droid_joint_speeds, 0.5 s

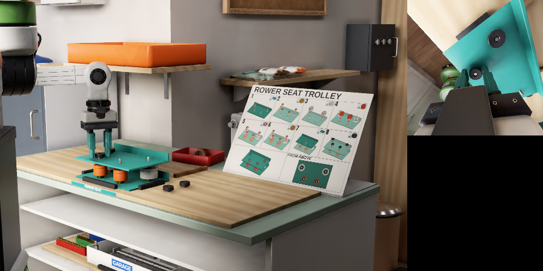R joints -31 83 91 115 -83 -92 -103, 674 -174 91, 0 1 -100, 33 -94 0, 35. Torso joints 433. Base. Camera -1092 -309 449, 98 -9 -17, -9 -100 0

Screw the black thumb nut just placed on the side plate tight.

[-0.01, -0.07, -0.05, 0.00, 0.04, -0.07, -1.48, 0.84, -0.002, 0.000, 0.000, 0.000]
